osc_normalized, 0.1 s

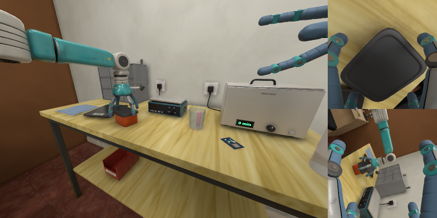R 404 -100 302, 11 99 -7, 91 -7 40, 126, tips 0 -73 123, 72 0 123, 0 72 123, -72 0 123. L 599 330 63, 0 -1 -100, -42 -91 0, 125, tips 0 69 123, 69 0 123, 0 -69 124, -70 0 123. Camera 168 24 232, 92 24 -31, 26 -97 0

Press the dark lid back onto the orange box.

[0.000, 0.000, 0.000, 0.000, 0.000, 0.000, -1.00, 0.000, 0.000, 0.000, 0.000, 0.000, 0.000, 0.000, 0.000, 0.000, 0.000, 0.000, 0.000, 0.000, 0.000, 0.023, 0.000, 0.000, 0.000, -1.00, 0.000, 0.006, -0.003, 0.009, 0.000, 0.000, 0.000, -0.009, 0.000, -0.010, 0.000, 0.000]
